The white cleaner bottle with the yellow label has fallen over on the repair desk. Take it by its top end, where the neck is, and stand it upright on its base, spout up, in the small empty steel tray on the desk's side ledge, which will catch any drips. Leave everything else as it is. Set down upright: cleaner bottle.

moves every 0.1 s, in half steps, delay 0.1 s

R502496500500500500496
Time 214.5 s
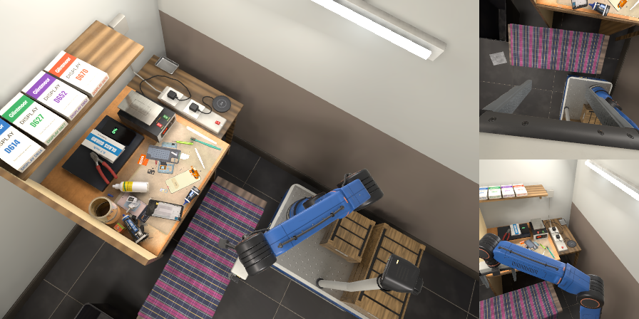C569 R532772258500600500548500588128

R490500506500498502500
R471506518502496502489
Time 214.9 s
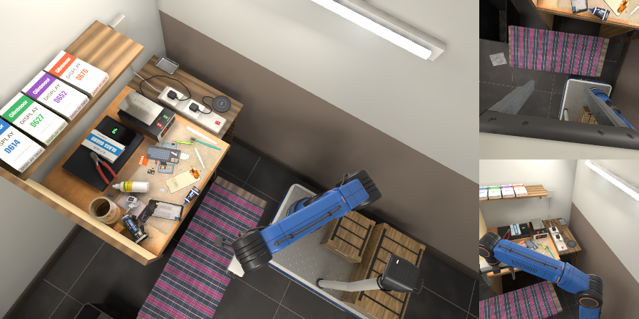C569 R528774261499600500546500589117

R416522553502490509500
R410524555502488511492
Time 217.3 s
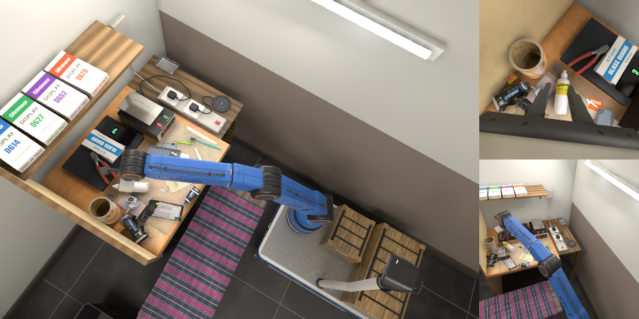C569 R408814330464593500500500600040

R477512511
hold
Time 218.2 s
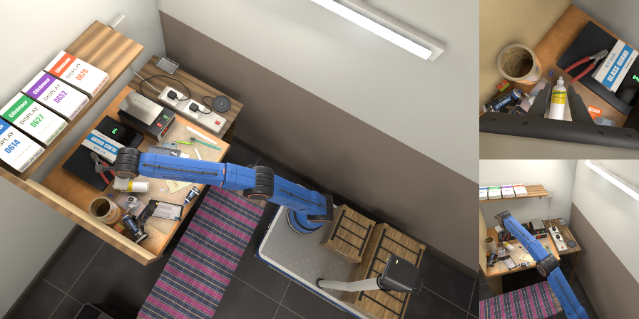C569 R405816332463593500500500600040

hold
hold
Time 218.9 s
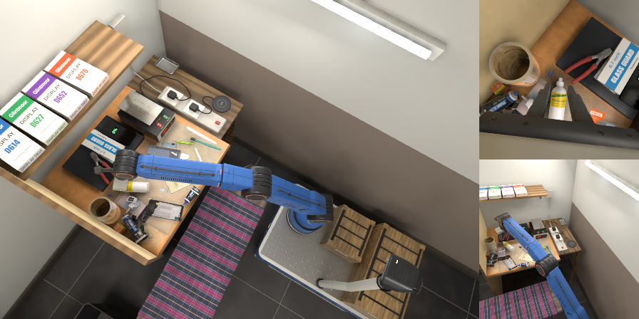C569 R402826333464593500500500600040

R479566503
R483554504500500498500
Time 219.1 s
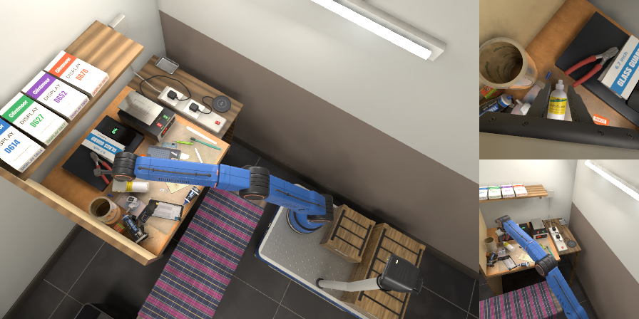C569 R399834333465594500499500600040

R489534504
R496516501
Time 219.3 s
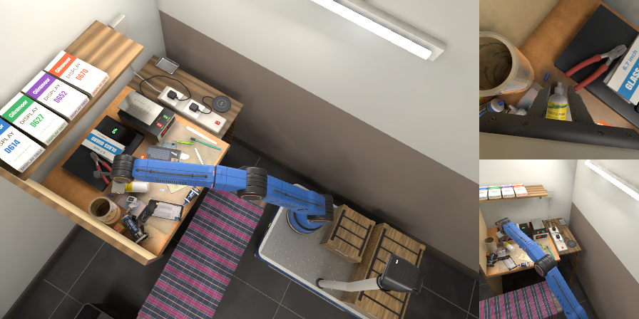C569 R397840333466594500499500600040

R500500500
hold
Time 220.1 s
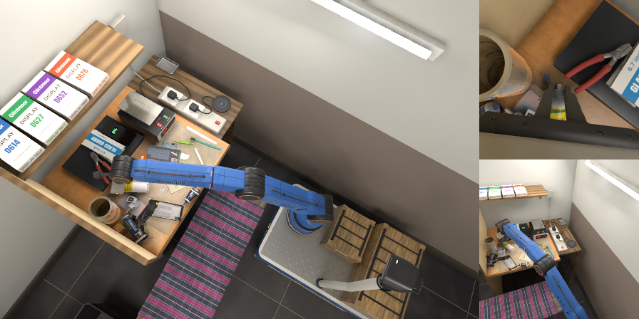C569 R397841333466594499499500600023

R508474500
R516450502499500504500
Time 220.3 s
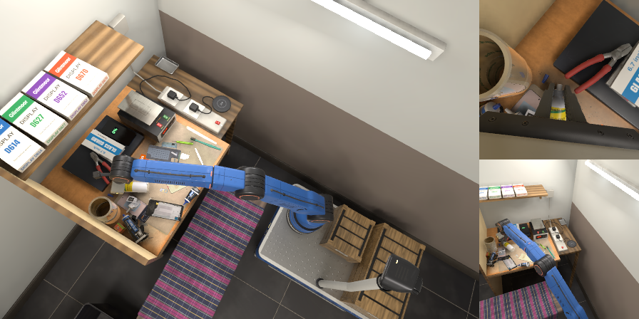C569 R397841333466594499499500600023

R531426501500500508500
R543418501500500510500
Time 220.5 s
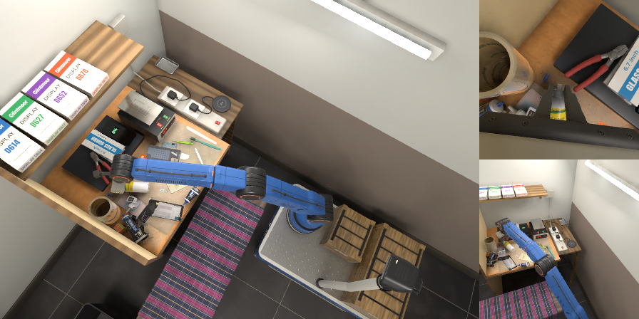C569 R399835334464593499499500600023

R553416500500500516500
R561424502501500523494
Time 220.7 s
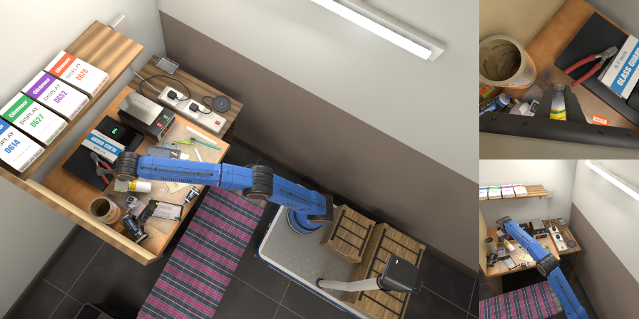C569 R404826334460591499499500600023

R566432500500500529500
R563446502499500531500
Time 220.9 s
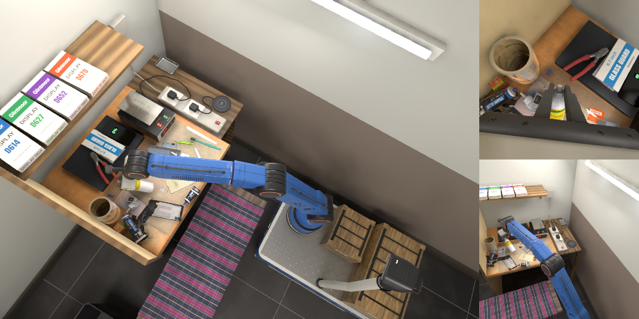C569 R411818333451587500499500600023

R555458502499500533500
R546464504499500533500
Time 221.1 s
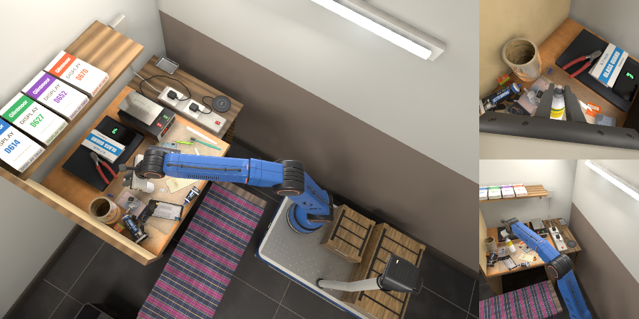C569 R417814334440580499499500600023

R546458514501502533500
R552446526503506533500
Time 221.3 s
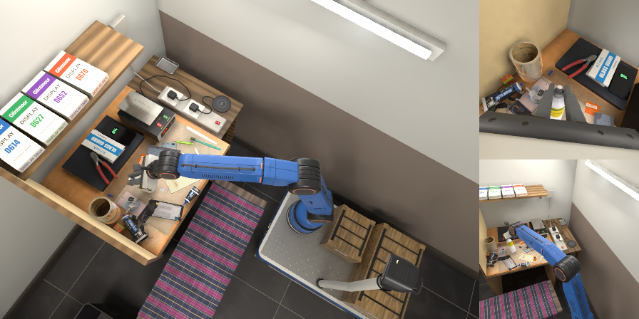C569 R421811334433574499499500600023

R556438535502510535500
R557436539500510535500
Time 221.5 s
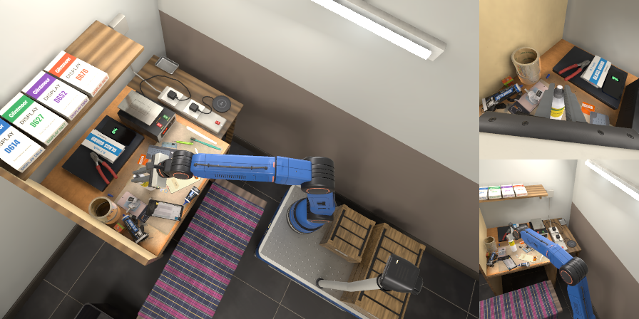C569 R427805338422562502502499600023

R557436539501510533500
R553440537502510529500
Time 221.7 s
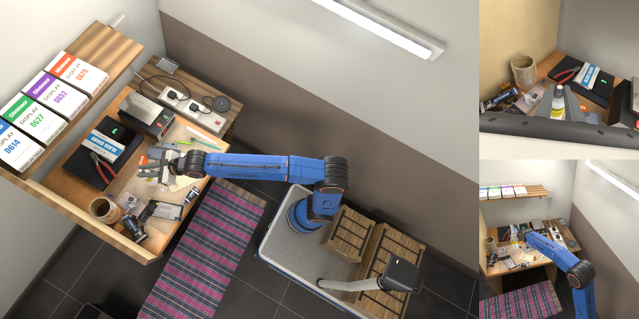C569 R433798342414551505506500600023

R541454528501508523500
R527468518501504515500
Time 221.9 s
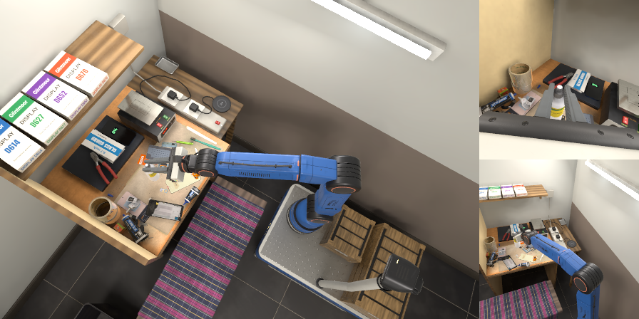C569 R439792346410542508509500600023

R512484509501502506500
R503492503502502502500
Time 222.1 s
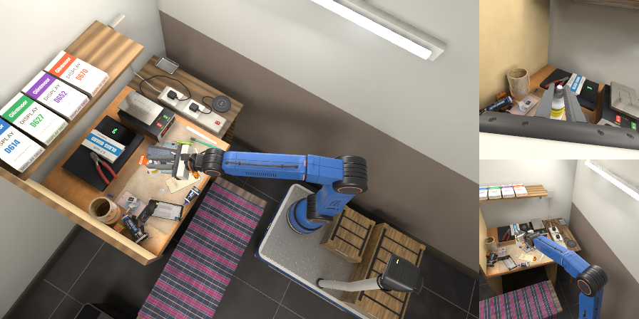C569 R441790348408538509510500599023

hold
R502494498
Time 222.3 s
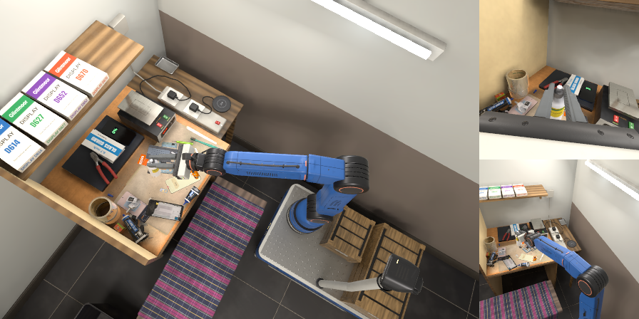C569 R441790348408538510511500599023

hold
hold
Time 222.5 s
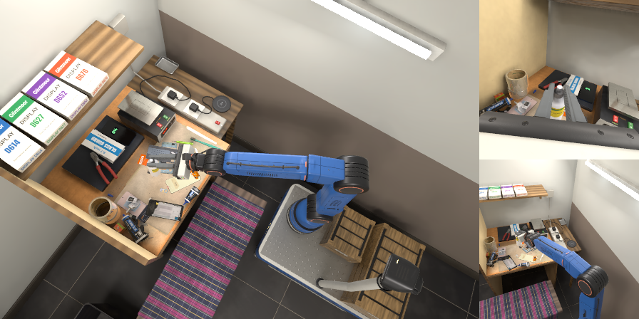C569 R441790348408538510511500599023

R506490520500502500500
R512480546500506498500
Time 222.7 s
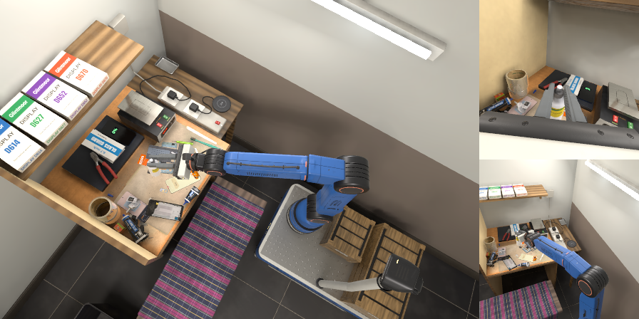C569 R441790348408538510511500599023

R518472574498510498500
R520466593499514496500
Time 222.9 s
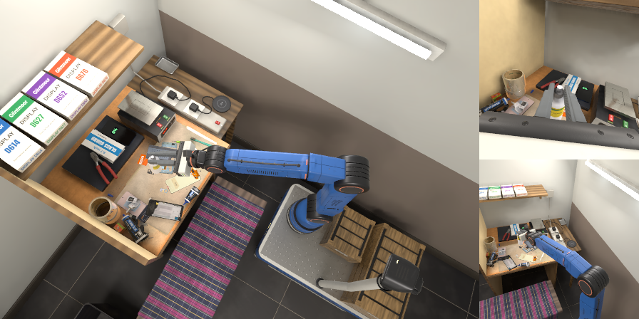C569 R443787355409539513514500599023

R521466605499514496500
R520468609499516496500
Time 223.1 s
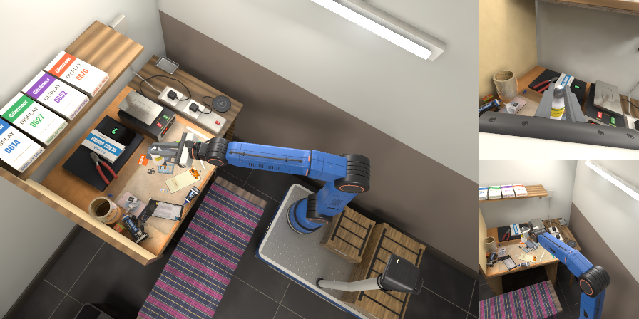C569 R444785362410540516517500599023

R518472611500516498500
R518472613500516498500
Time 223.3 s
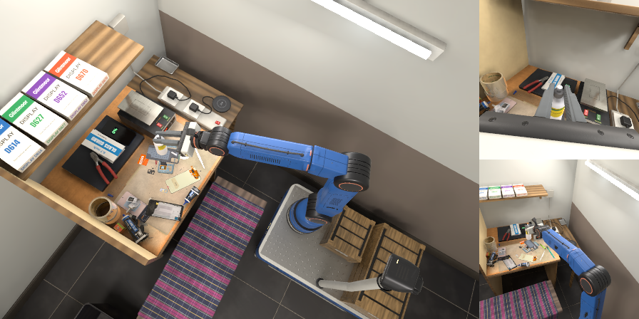C569 R446782374411542520522501597023

R515476614500516498500
R511480613500516498500
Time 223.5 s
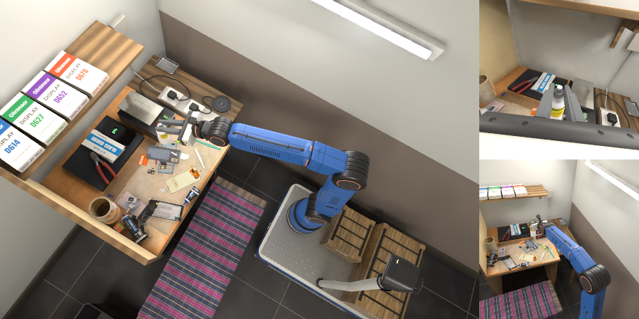C569 R448779386413542525528501596023

R509486613500516498500
R507488612500516498500
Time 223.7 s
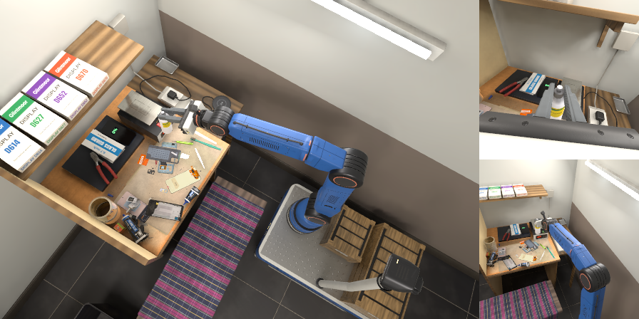C569 R449777402415543530534501594023

R505492612502516500500
R501498613502514500500
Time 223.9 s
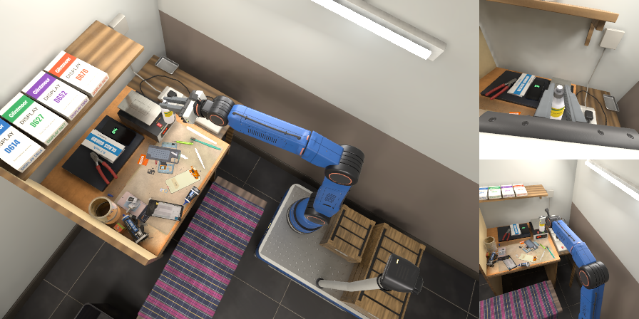C569 R450777411417544534538501592023

R497498612502514500500
R495502612502514500500
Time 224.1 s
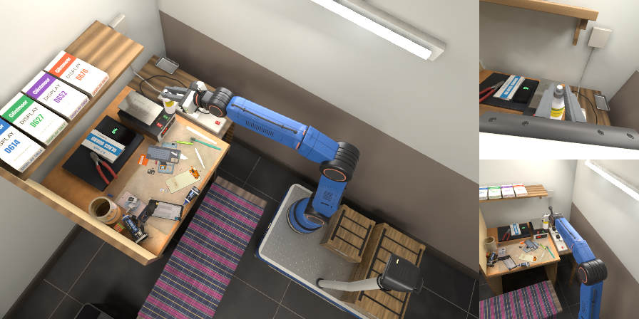C569 R450777424419544538543500590023

R491504611502514502500
R489506610500512502500
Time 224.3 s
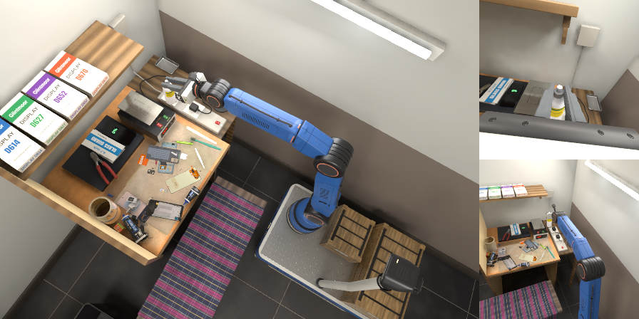C569 R449777436421544542547500588023

R485510609500512500500
R482512607502510500500
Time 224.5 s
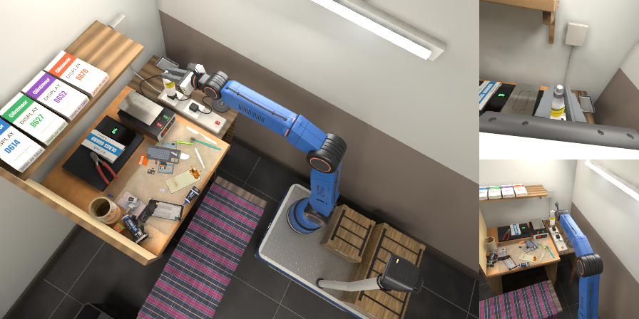C569 R448779449423544545551501586023

R478516606502510502500
R476516605502510502500
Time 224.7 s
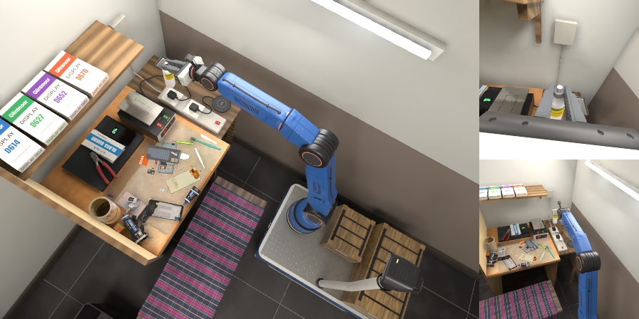C569 R445781463425544549555500584023

R473518603502508500500
R473520601502508500500
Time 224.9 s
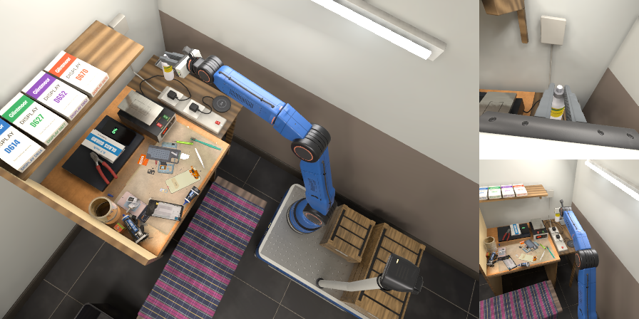C569 R442783475426544551557500582023

R476528597502508502500
R478536589502508502500
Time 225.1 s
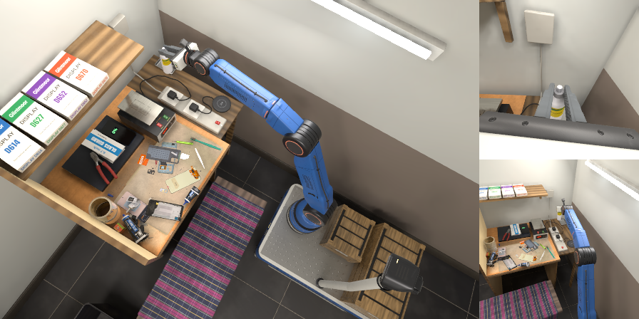C569 R439786486428544553560500580023

R483548574502508500500
R489556557502506500500
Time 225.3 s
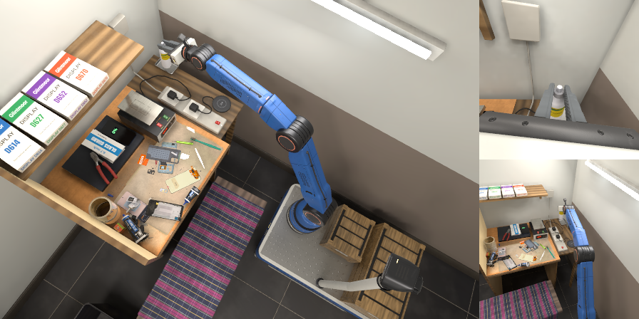C569 R437792496429544555562501579023

R496550538
R500538518502502500500
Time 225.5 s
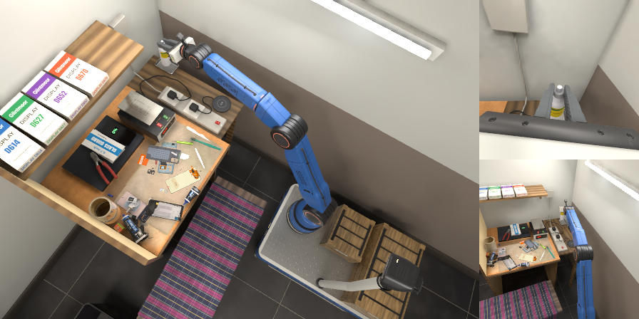C569 R436798502430544557563500577023

R501516504
hold
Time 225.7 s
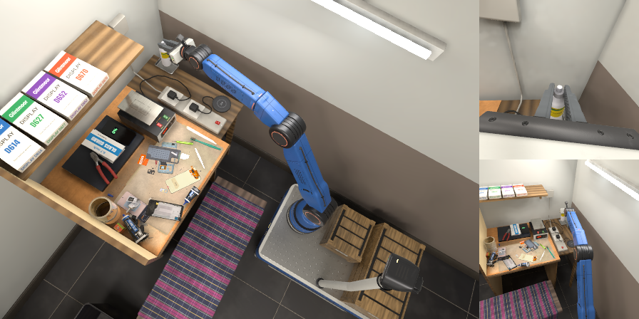C569 R436803504431543557564500577023

hold
hold
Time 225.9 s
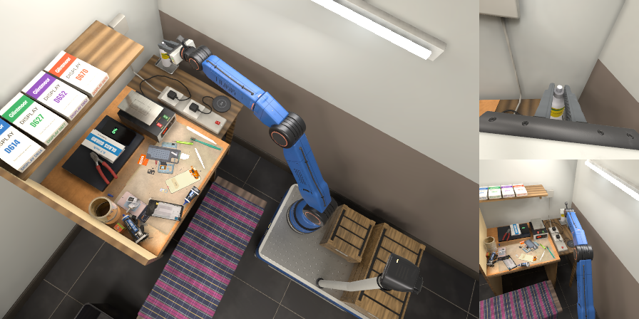C569 R436802504431543558564500577023

hold
hold
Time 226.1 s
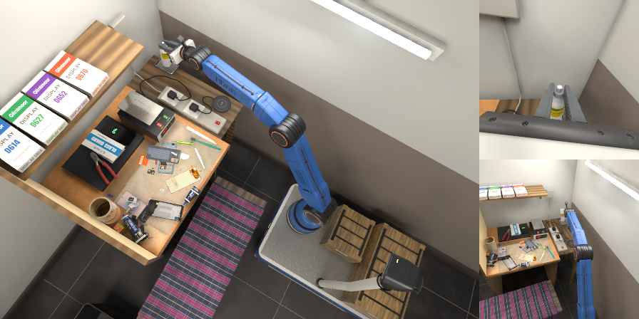C569 R436802504431544557564500577023

R499494496
R499494494
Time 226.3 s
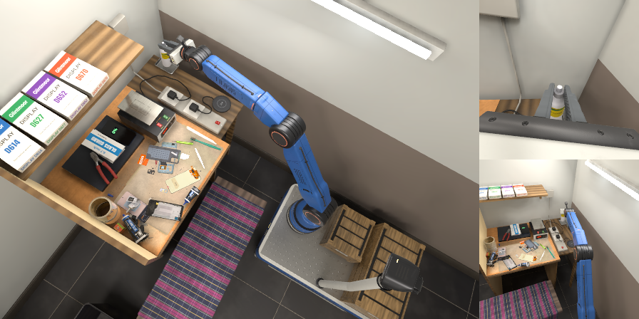C569 R436802504431544557564500577023

hold
hold
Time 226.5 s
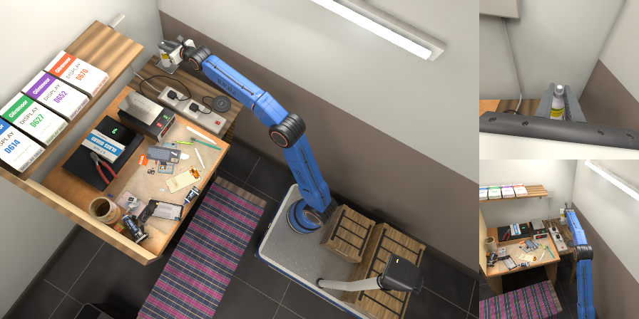C569 R436802503431544557564500577023

R500494498
hold
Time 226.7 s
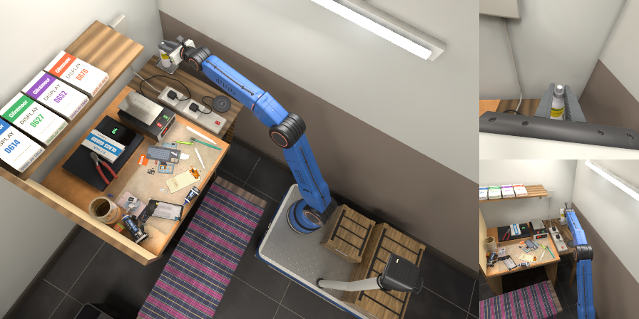C569 R436802503431544557564500577023

R500496498
R500500498
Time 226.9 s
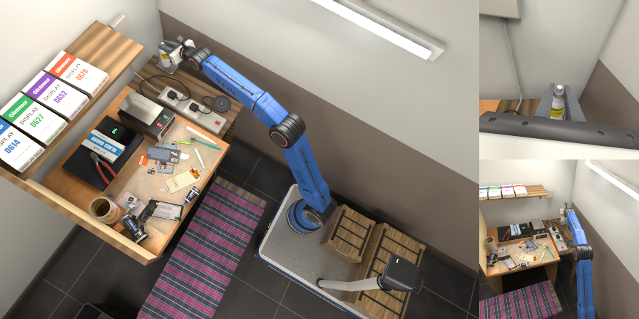C569 R436802503431544557564500577023

R498504500500500502500
R498504500
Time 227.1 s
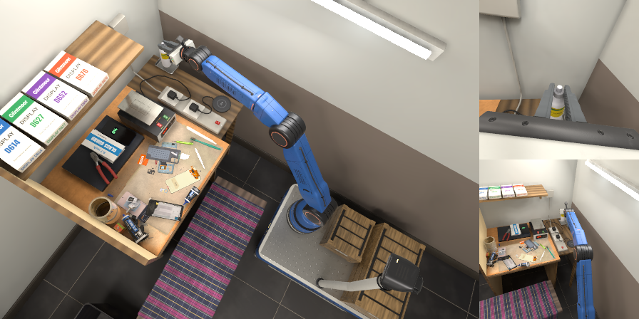C569 R436803503431544557564500577023

R498506500
R500504500502500500500
